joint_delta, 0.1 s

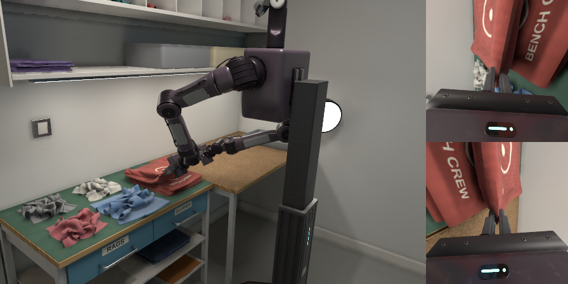R joints -3 8 -26 80 18 -22 -77, 565 -135 911, 82 2 -57, 57 1 82, 7. L joints 66 18 -134 79 7 -58 36, 562 93 912, 82 2 -57, -57 -1 -82, 7. Torso joints 944. Base. Camera -492 1199 1517, 55 -79 -28, -82 -58 3

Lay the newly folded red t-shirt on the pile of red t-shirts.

R489499496484505525505498 L466498502482545498461498 T501 B500500500
